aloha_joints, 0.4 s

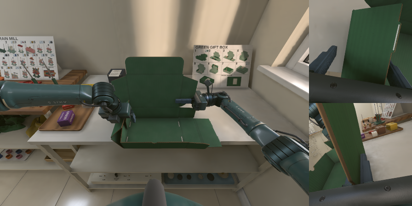R joints 53 29 -47 52 -39 78 -90, 577 -114 121, 0 100 -3, 100 0 -7, 2. L joints 97 42 -107 112 -110 67 74, 490 144 74, 36 -6 -93, -3 -100 5, 92. Torso joints 339. Base. Head 0 39. Camera 115 -1 479, 78 0 -63, 0 -100 0
[1.690, 0.731, -1.868, 1.949, -1.912, 1.164, 1.298, 0.83, 0.927, 0.505, -0.816, 0.900, -0.686, 1.368, -1.563, 0.02, 0.339, 0.000, 0.000, 0.000, -0.001, 0.681]

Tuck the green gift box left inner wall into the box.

[1.799, 1.070, -1.769, 2.022, -1.557, 1.039, 0.895, 0.83, 0.929, 0.505, -0.825, 0.904, -0.697, 1.361, -1.552, 0.00, 0.336, 0.000, 0.000, 0.000, -0.002, 0.681]
